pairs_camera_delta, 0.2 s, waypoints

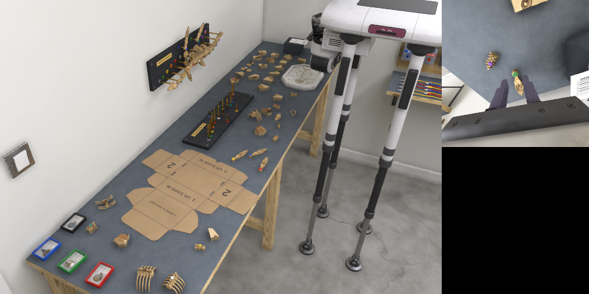R 638 -638 2534, 17 66 73, -79 -35 51, 30. Base. Camera 1062, -1 -80 -60

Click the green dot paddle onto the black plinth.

position x=+4 y=-3 z=+4 rotation rx=+0.5 ry=+0.3 rz=+0.3 | base forward=+0 left=+0 turn_left=+0.0
